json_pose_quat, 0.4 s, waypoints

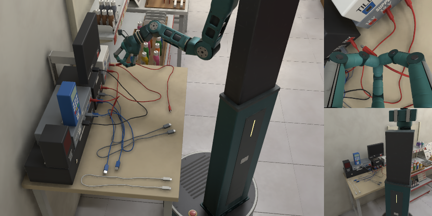R 450 267 124, 23 35 -91, -25 -88 -41, 0, tips 0 -6 135, 7 4 139, -7 4 139. Base. Camera -850 950 1220, 59 -42 -69, -57 -82 1
{"arm": {"position": [0.450, 0.267, 0.124], "rotation": [0.198, -0.965, 0.148, -0.090], "gripper": 0.000, "thumb": [0.000, -0.006, 0.135], "index": [0.007, 0.004, 0.139], "middle": [-0.007, 0.004, 0.139]}, "base": [0.000, 0.000, 0.000]}

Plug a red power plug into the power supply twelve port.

{"arm": {"position": [0.450, 0.267, 0.036], "gripper": 0.018, "thumb": [0.000, 0.008, 0.122], "index": [-0.020, -0.012, 0.110], "middle": [0.020, -0.012, 0.109]}}
